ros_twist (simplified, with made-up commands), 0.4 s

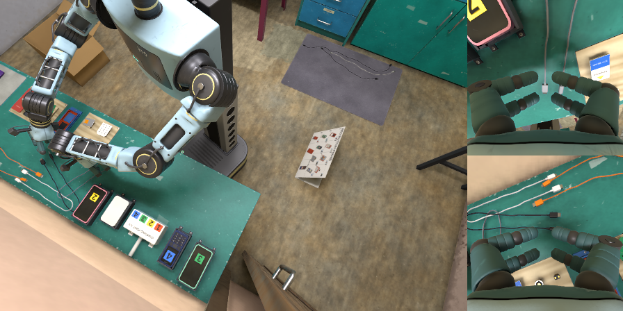R 568 -258 893, 60 -2 -80, -10 -99 -5, 16, tips 18 -16 109, 19 16 109, -19 16 109, -19 -16 109. L 454 -64 856, 0 1 -100, -12 -99 -1, 16, tips 19 16 109, 19 -16 109, -19 -16 109, -19 17 109. Base. Camera 291 514 1774, -23 -23 -95, -69 72 -1

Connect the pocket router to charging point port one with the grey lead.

right_twist: {linear: {x: 0.000, y: 0.000, z: 0.000}, angular: {x: 0.00, y: 0.00, z: 0.00}}
right_gripper: {position: 0.016}
right_thumb: {thumb_x: 0.000, thumb_y: 0.000, thumb_z: 0.000}
right_index: {index_x: 0.000, index_y: 0.000, index_z: 0.000}
right_middle: {middle_x: 0.000, middle_y: 0.000, middle_z: 0.000}
right_ring: {ring_x: 0.000, ring_y: 0.000, ring_z: 0.000}
left_twist: {linear: {x: 0.001, y: -0.001, z: -0.011}, angular: {x: 0.00, y: 0.00, z: 0.00}}
left_gripper: {position: 0.016}
left_thumb: {thumb_x: 0.000, thumb_y: 0.000, thumb_z: 0.000}
left_index: {index_x: 0.000, index_y: 0.000, index_z: 0.000}
left_middle: {middle_x: 0.000, middle_y: 0.000, middle_z: 0.000}
left_ring: {ring_x: 0.000, ring_y: 0.000, ring_z: 0.000}
cmd_vel: {linear: {x: 0.000, y: 0.000}, angular: {z: 0.000}}
